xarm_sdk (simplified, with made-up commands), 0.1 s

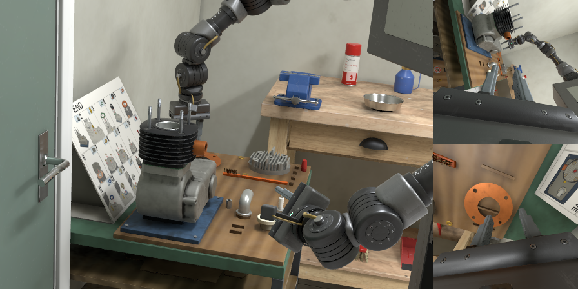R 446 -574 890, -5 -11 -99, 100 1 -5, 50. L 536 224 1031, 1 -100 -9, -53 -8 84, 30. Base. Camera 1110 1360 1542, -35 -89 -31, -94 34 8
right.set_servo_cartesian([446.1, -573.9, 889.8, -177.1, 6.1, 90.9])
right.set_gripper_position(385)
left.set_servo_cartesian([536.3, 223.6, 1031.2, 96.1, -31.9, -2.7])
left.set_gripper_position(230)
base.move(0.0, 0.0, 0.0)

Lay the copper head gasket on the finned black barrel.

right.set_servo_cartesian([441.4, -582.9, 869.6, -177.4, 6.4, 86.8])
left.set_servo_cartesian([536.4, 224.2, 1030.9, 96.0, -31.9, -2.6])
